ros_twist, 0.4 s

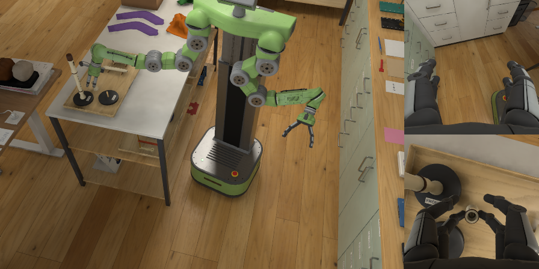R 351 -779 65, 18 -32 -93, -87 -50 0, 44, tips 18 -30 147, 18 30 146, -18 19 148, -18 -18 148. L 204 462 80, 77 -1 -64, -4 -100 -3, 126, tips 18 74 147, 18 -74 147, -18 -74 147, -18 74 147. Base. Camera 1514 566 1607, -56 -29 -78, -46 89 1

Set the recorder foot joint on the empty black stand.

right_twist: {linear: {x: 0.007, y: 0.031, z: 0.080}, angular: {x: -0.01, y: 0.00, z: 0.77}}
right_gripper: {position: 0.044}
right_thumb: {thumb_x: 0.000, thumb_y: 0.000, thumb_z: 0.000}
right_index: {index_x: 0.000, index_y: 0.000, index_z: 0.000}
right_middle: {middle_x: 0.000, middle_y: 0.000, middle_z: 0.000}
right_ring: {ring_x: 0.000, ring_y: 0.000, ring_z: 0.000}
left_twist: {linear: {x: 0.000, y: 0.000, z: 0.000}, angular: {x: 0.00, y: 0.00, z: 0.00}}
left_gripper: {position: 0.126}
left_thumb: {thumb_x: 0.000, thumb_y: 0.000, thumb_z: 0.000}
left_index: {index_x: 0.000, index_y: 0.000, index_z: 0.000}
left_middle: {middle_x: 0.000, middle_y: 0.000, middle_z: 0.000}
left_ring: {ring_x: 0.000, ring_y: 0.000, ring_z: 0.000}
cmd_vel: {linear: {x: 0.000, y: 0.000}, angular: {z: 0.000}}
